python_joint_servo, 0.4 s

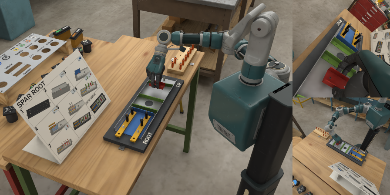R joints 82 25 -86 72 122 -79 -79, 538 16 69, -3 5 -100, -52 85 6, 30, tips 14 23 124, 24 67 126, 6 67 125, -11 42 56, -22 42 51. Torso joints 692. Base. Camera -437 768 1013, 63 -44 -64, -58 -82 0
arm.servo_j([1.437, 0.438, -1.505, 1.253, 2.138, -1.379, -1.381])
arm.gripper.move(0.030)
arm.move_thumb(0.014, 0.023, 0.124)
arm.move_index(0.024, 0.067, 0.126)
arm.move_middle(0.006, 0.067, 0.125)
arm.move_ring(-0.011, 0.042, 0.056)
arm.move_little(-0.022, 0.042, 0.051)
torso.move(0.692)
base.move(0.000, 0.000, 0.000)

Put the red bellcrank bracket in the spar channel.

arm.servo_j([1.429, 0.425, -1.513, 1.243, 2.132, -1.384, -1.371])
arm.gripper.move(0.015)
arm.move_thumb(0.016, 0.034, 0.122)
arm.move_index(0.023, 0.061, 0.124)
arm.move_middle(0.006, 0.063, 0.124)
arm.move_ring(-0.011, 0.043, 0.056)
